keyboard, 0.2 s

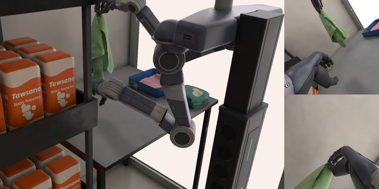R -191 328 1566, -52 72 45, -55 -69 47, 0, tips 17 44 121, 22 57 126, 4 57 125, -13 51 122, -27 54 109. L -151 629 1243, -21 88 42, 41 47 -79, 43, tips 15 -18 124, 21 -76 125, 4 -76 126, -13 -76 122, -28 -78 110. Base. Camera 1560, 2 44 90, 100 -6 0

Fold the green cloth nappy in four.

R> a18 f7 w9 l1 L> x1
